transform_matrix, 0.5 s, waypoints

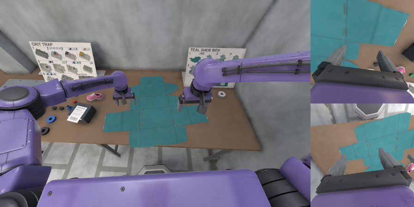R 385 -176 1093, 0 0 -100, 0 100 0, 94. L 543 165 925, 0 4 -100, -5 100 4, 94. Base. Head -3 56. Camera 121 -3 1538, 56 -3 -83, -5 -100 0
right matrix: -1.000 -0.001 0.000 0.385 -0.001 1.000 0.000 -0.176 0.000 0.000 -1.000 1.093; gripper: 0.094
left matrix: -0.999 -0.052 -0.002 0.543 -0.052 0.998 0.039 0.165 0.000 0.039 -0.999 0.925; gripper: 0.094
base: 0.000 0.000 0.000
head: -0.049 0.981

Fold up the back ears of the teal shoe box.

right matrix: -0.993 -0.109 0.044 0.525 -0.108 0.994 0.005 -0.175 -0.044 0.000 -0.999 1.013
left matrix: -0.999 -0.052 -0.002 0.543 -0.052 0.998 0.039 0.165 0.000 0.039 -0.999 0.926
